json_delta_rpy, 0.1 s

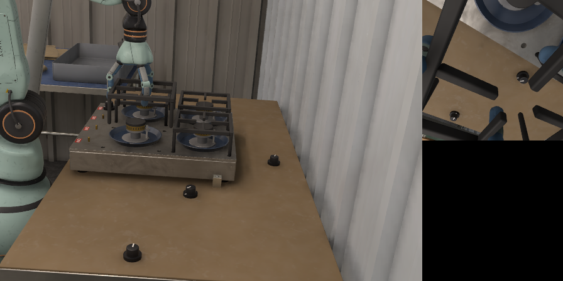R 253 45 243, -1 -1 -100, 100 4 -1, 102, tips 0 -64 150, 46 32 146, -46 32 146. Base. Camera 456 -1279 659, 1 93 -37, 100 2 7

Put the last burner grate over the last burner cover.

{"arm": {"position": {"x": -7.7, "y": 19.4, "z": -10.3}, "rotation": {"roll": 0.0, "pitch": -0.1, "yaw": -0.2}, "grip": 0.61}}
